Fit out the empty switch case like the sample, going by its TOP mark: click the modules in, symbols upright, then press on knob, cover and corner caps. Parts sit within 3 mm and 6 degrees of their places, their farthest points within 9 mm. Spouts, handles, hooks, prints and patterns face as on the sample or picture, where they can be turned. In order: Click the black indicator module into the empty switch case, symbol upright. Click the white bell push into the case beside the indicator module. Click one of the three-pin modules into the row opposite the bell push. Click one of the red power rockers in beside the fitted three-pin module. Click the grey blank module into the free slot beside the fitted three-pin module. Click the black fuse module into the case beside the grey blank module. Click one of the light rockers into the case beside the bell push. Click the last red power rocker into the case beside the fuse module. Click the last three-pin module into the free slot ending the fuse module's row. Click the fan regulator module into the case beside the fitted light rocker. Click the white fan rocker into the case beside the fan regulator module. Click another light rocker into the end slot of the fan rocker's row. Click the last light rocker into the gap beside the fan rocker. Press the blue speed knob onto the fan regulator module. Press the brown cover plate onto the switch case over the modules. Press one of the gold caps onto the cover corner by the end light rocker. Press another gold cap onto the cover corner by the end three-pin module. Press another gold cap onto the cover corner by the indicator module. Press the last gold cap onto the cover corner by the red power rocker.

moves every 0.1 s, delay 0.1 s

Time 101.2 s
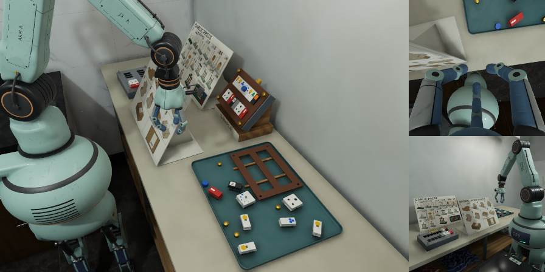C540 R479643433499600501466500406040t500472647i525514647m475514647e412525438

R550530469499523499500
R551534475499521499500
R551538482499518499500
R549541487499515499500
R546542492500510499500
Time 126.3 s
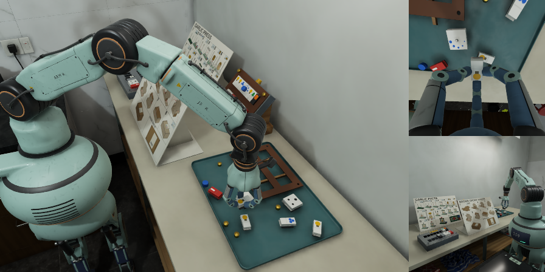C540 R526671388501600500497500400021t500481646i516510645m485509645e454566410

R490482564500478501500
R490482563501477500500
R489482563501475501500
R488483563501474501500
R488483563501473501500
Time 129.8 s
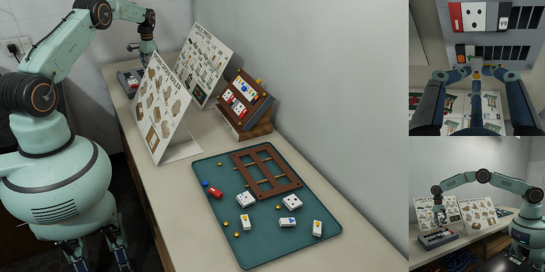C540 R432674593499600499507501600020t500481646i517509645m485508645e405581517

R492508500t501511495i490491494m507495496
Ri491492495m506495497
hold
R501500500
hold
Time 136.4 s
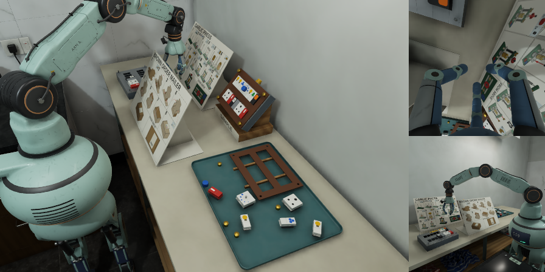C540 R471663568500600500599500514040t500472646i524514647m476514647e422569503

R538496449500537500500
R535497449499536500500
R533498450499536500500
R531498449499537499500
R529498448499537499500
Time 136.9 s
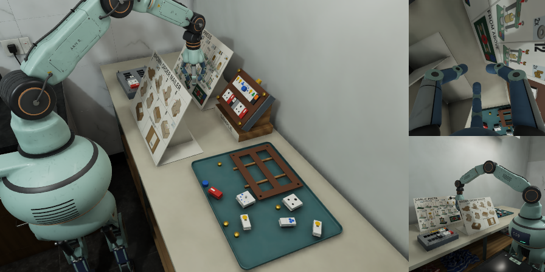C540 R492661540499600500585501447040t500472646i524514647m476514647e432561489

R526499447499537500500
R525500446499537500500
R524500445499537500500
R522500444500537500500
R520501442500537500500
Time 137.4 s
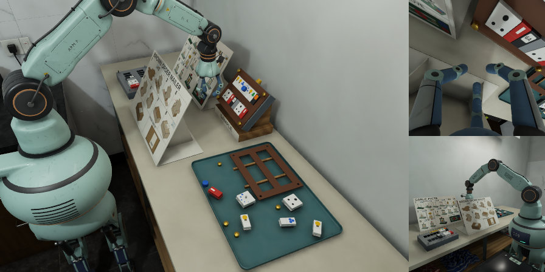C540 R506661511500600500531500405040t500472646i524514647m476514647e438556475

R518501440499537500500
R517502439499537500500
R515503438499536500500
R513504436499535500500
R510505436499534500500
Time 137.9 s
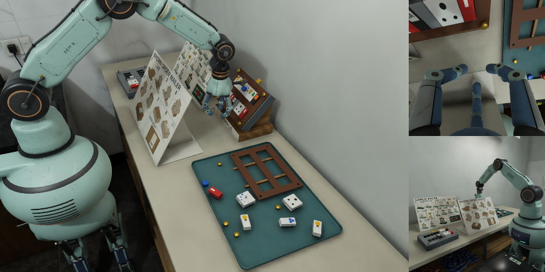C540 R515662478499600501462500407040t500472646i524514647m476514647e444552459

R506506435499532500500
R504507435499530500500
R501510436499527500500
R497513436499525500500
R492516438499521500500
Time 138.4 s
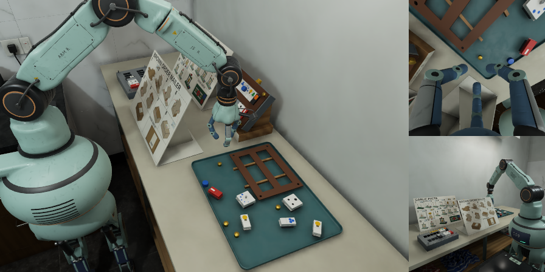C540 R518665443499600501417500444040t500472646i524514647m476514647e447551442

R488519441499516500500
R485522450499509500500
R483523461
R486519475
R490514486
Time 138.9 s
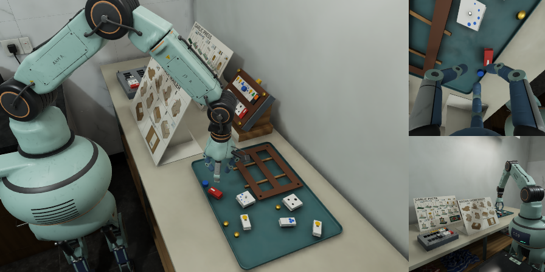C540 R511676414499600500406500466040t500472646i524514647m476514647e449553426

R495507494
hold
hold
hold
hold
R500503500500501499500
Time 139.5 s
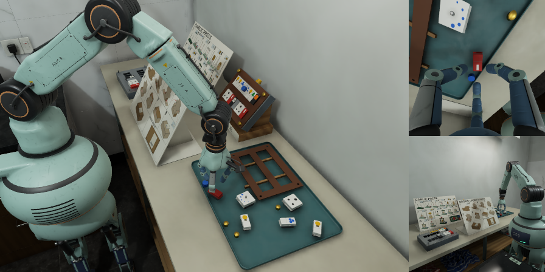C540 R508680410499600500406499466040t500472646i524514647m476514647e449554424

R499507499
R498512499
R499515499500501500500
R500516500
R500513500
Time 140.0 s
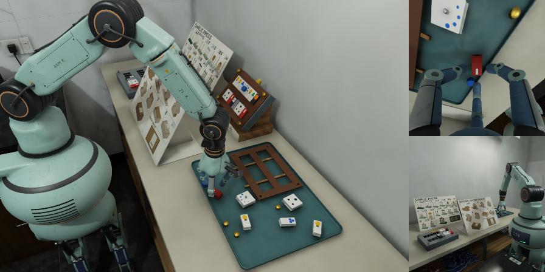C540 R508685409500600500405500467040t500472646i524514647m476514647e451556424

R499510500
R500506500
hold
hold
Rt500506500i494497499m506496499
Rt500503500i498499499m503498499
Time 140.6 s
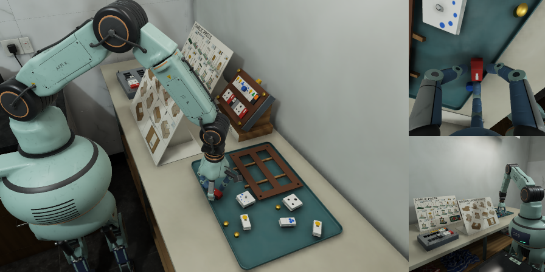C540 R508689409500600500405500467040t500472646i524514647m476514647e453559423

Rt500505498i492495497m508495497
Rt500505500i496498500m504498500
Rt500504501i497498501
Rt500502501i498499501m502499501
Rt500498500i497498500m503498500
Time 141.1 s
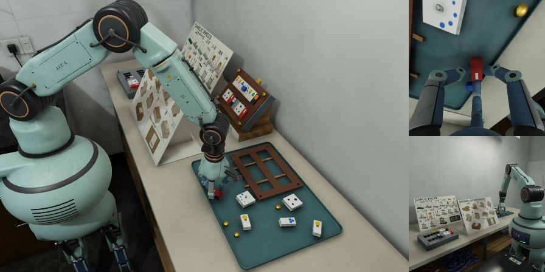C540 R508689409500600500405500467026t500479646i518511646m482510646e453559423

Rt500503499i497498499m503498499
Rt500508497i493496496m507496496
Rt500512496i488493494m512494494
Ri488493494m512493494
Rt500510496i488492494
Ri488492493m511493494
Ri487492493m512493494
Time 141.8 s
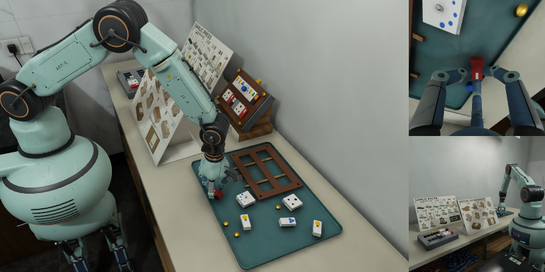C540 R508689409500600500405500467021t500481646i516510646m485509646e453559423

Rt500510495
R500499500t500511495m513493493
R500491500i487491493
R499481500500499500500i486491492
R494467499500495500500t500511495m514493493
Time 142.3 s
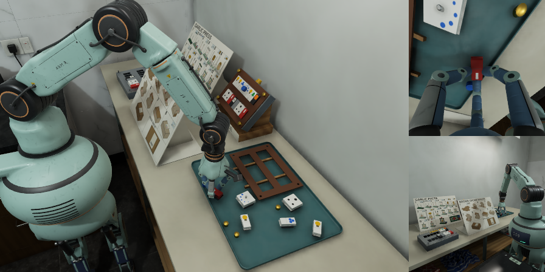C540 R508688409500600500405500467020t500481646i516510646m485509645e452558423

R487456500500490500500t500512495
R475451505500484500500t500513494i485490491m515492492
R463453512500478501500i484490491
R457457521500474501500
R456462529500471501500i485489491m513493493
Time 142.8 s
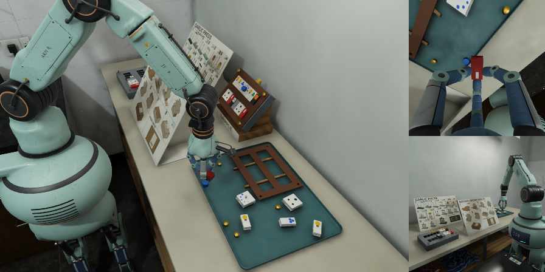C540 R498665412501600500416501446019t500482646i515510645m487508645e437540427

R458468536500469501500
R459472541500467501500
R460475545500465502500
R462479547500463502500
R465483548501463501500
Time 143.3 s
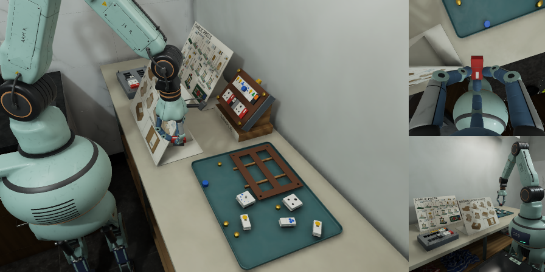C540 R475647432501600499460499408019t500482646i516510645m487508645e411524438

R466486548501463501500
R469488548501463502500
R470490549501462502500i485488491m512494493
R472493550501462501500
R473495549501463501500
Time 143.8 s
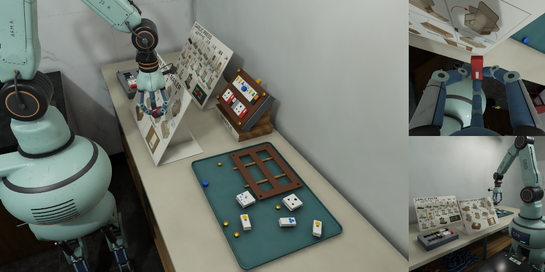C540 R458640458500600499528499404019t500482646i516510646m487508645e393519445

R475496549501463501500
R476498549501463501500
R476500550501463501500
R476501552501463501500
R477503551501463502500
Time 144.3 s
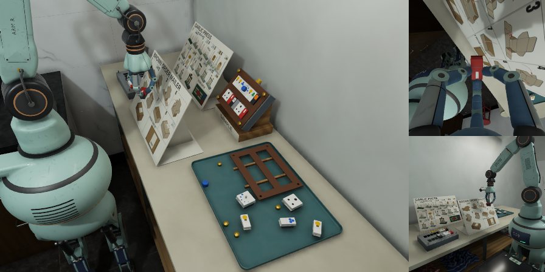C540 R444638484500600499583499444019t500482646i516510646m487508645e387519450

R478504552501463502500m512495494
R479506552502463501500
R479507554502463501500
R479509555501463501500
R479511556501463501500
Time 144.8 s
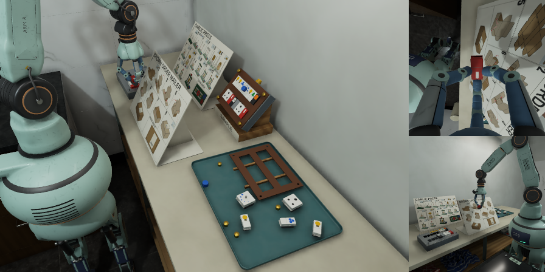C540 R432640512499600499600501510019t500482646i516510646m487508645e389522461

R478513558501462501500
R479515559502463502500
R479518561502464502500
R480520561502465501500
R480522560501467501500
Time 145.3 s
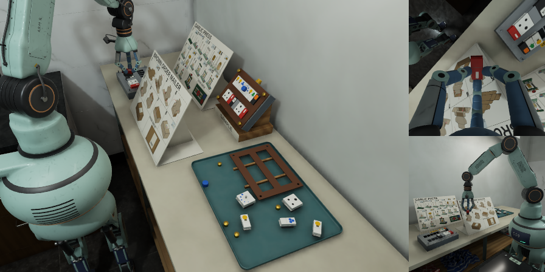C540 R421647543498600498571503571019t500482646i516510646m487508645e392532481

R481524560501469501500i485488491m511495495
R482526560502471501500
R483527559502474501500t501513493
R484530558502478500500
R486532556502483500500
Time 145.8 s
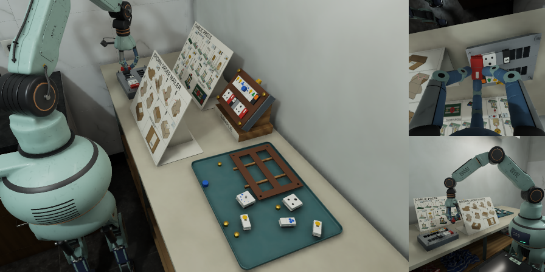C540 R412660574498600498523503597019t500482646i516510646m487509645e392551504

R489531550501491500500
R492528543501497500500
R495522531
R498516519
R500509509
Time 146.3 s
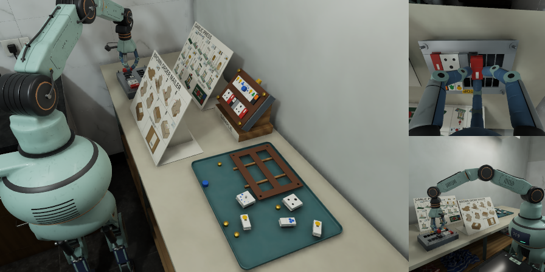C540 R407674598498600498507502600019t500482645i516510646m487509645e391579520

hold
hold
hold
hold
R500501500
R500503500501501501500t501513494i485487490m510495495
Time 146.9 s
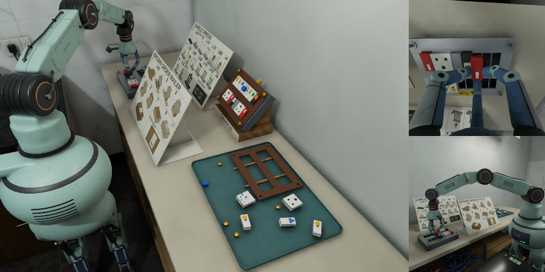C540 R407676600498600499507501600019t500482645i516510646m487509645e391583521

R500505500
R500507500501502500500
R500509501
R500509500
R500508500
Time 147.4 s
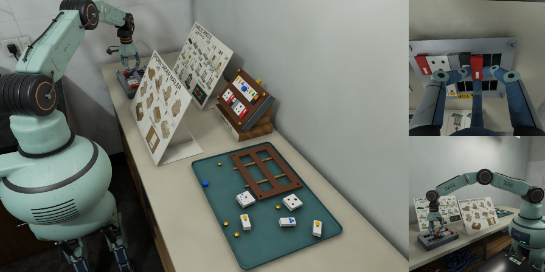C540 R407679600497600500509500600019t500482646i516510646m487509645e391583521

R500506500
hold
Rt501514493i485488490m509495495
Rt501514494i485488491
Rt501514494
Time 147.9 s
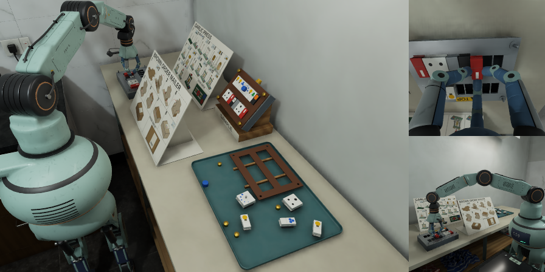C540 R407682600497600500509500600019t500482645i516510645m487509645e391585522

Rt501510496i488491494m507496497
Rt500504498i496497498m502499499
Rt500499500i501500500m499501500
Rt500497500i503501500m497502500
Rt500496500i504502500m496502500
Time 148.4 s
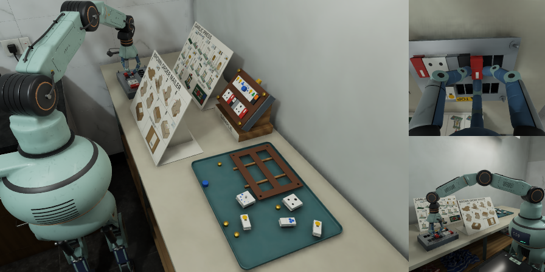C540 R407682600497600500509500600021t500481646i517510646m486509645e391585522

hold
Rt500497500
hold
R500498500
R500490500
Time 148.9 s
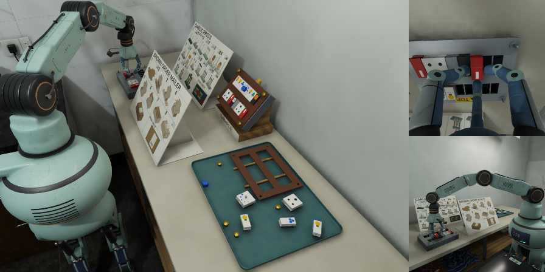C540 R407682600497600500509500600029t500476646i521512646m482511646e391585522

R499482500500502500500m497501500
R496487501500514500500t500499500i501500500
R492495502499526499500t500502501i498499501m499500501
R491500503499531498500t500507497i490494496m510494496
R491500503500530498500t500503501i497498501m502499501
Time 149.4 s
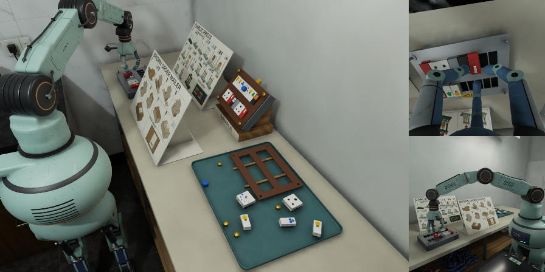C540 R405677601498600500529500596032t500476646i521512646m480512646e390582521

R494500501500519499500t500505499i494496498m505497498
R498500500500507500500t500515493i482489489m517490490
Rt500504498i494496497m505497498
Rt500511495i486492492m514491492
R500504500t500491505i511507506m489507506
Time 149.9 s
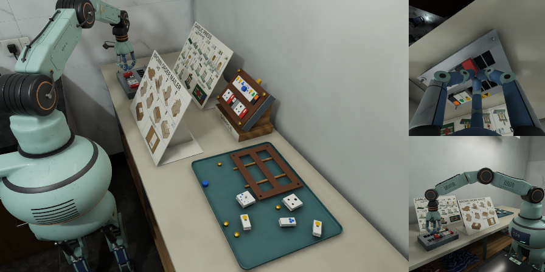C540 R402677602500600500556500583001t500489641i506503640m493503640e388582521

R500508500i511507506
R500510500
R500510500
R500509500t500498501m497502502
R500510500
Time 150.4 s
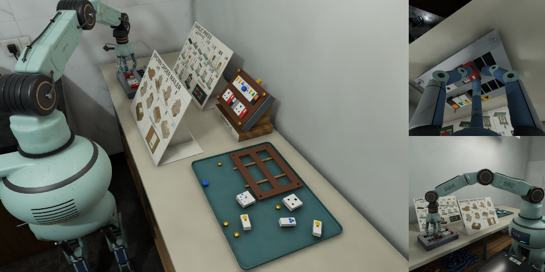C540 R402680602500600501555500583020t500482646i517509646m485508645e388584522

R500509501t500497501m496502502
R500512500m496503503
R501515500m495504503
R501516500t500497502m494504504
R500516500t500498501i498499499m496503503
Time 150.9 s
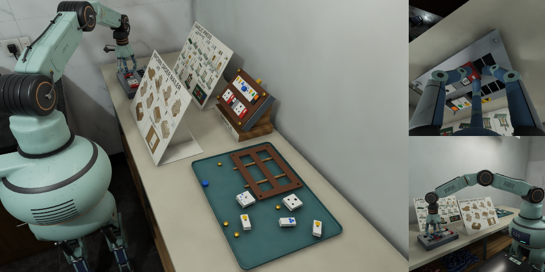C540 R402681602500600501555499583021t500481645i517510646m485508644e388585522

Rt500503499i492495496m505497498
Rt500509496i485492492m511493494
R500512501500500500500t500512495i483491490m516491491
R501510502t500513495i485492491m515491491
R501501503t500492506i512507507m490507506
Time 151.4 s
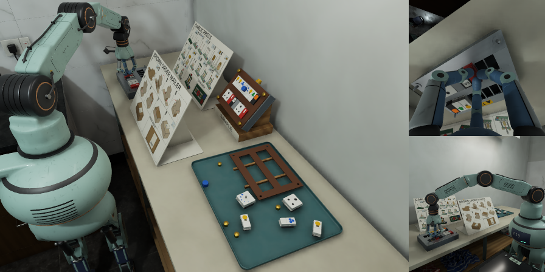C540 R402683601500600500555501583001t500488641i506503640m493503641e389586522

R504491503t500487508i512508507
R518482503t500485507
R534477501t500488503i509506502m491505502
R549478494t500484499i516510500m484509500
R558481487t500484498i518511500m482510500
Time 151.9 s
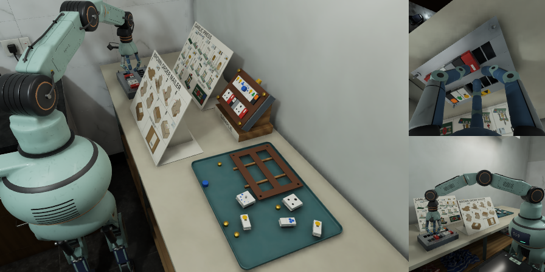C540 R410677602500600500555500583026t500475648i517510647m483510646e392585521

R560482481
R559483477
R556484474
R556485472
R555484470
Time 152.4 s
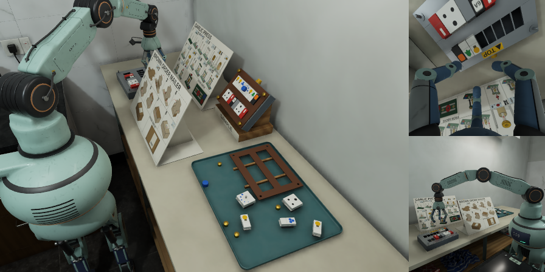C540 R441667591500600500555500583064t500460646i535520647m466520646e408578515

R555485468
R554484467
R551485467
R546486470
R538489475
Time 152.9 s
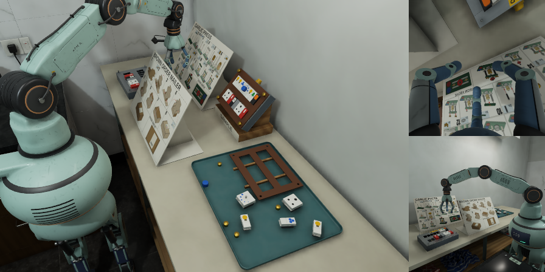C540 R471658574500600500555500583065t500459646i535521647m465520646e422573505

R527492482
R517495488
R508498494
hold
hold
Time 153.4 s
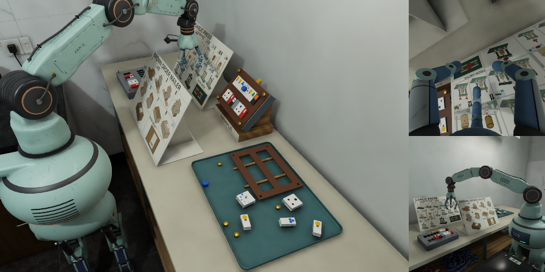C540 R484654565500600500555500583065t500459646i535521647m465520646e428572500

hold
B497500500
B489499500
B476498500
B463497500
B453497500
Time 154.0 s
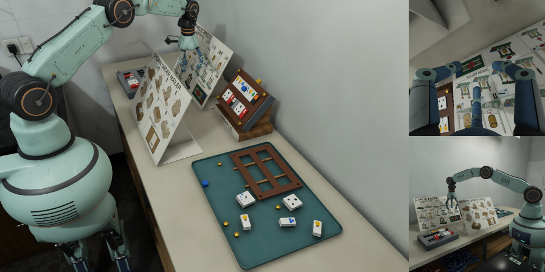C540 R485655561500600500555500583065t500459646i535521647m465520646e430572496

B445496500
B439496500
B436496500
B437496499
B439496499
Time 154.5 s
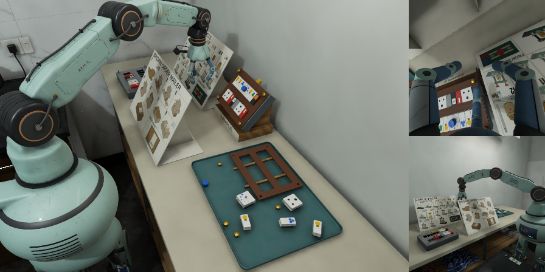C540 R497655533500600500555500583065t500459646i535521647m465520646e441572468

B444496500
B452496500
B462497500
B473498500
B485499500
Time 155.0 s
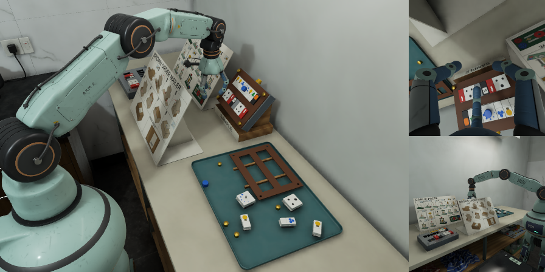C540 R508654505500600500556500583065t500459646i535521647m465520646e452572441

R499501502
hold
hold
hold
hold
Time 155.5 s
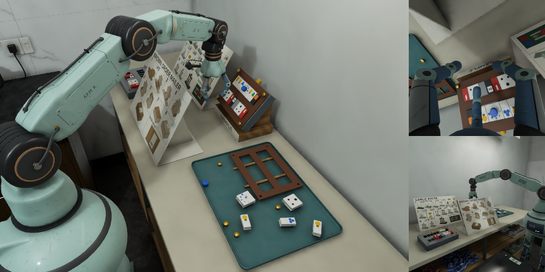C540 R509655503500600500556500583065t500459646i535521647m465520646e453572438

hold
hold
hold
R504501493
R509503484500499500500
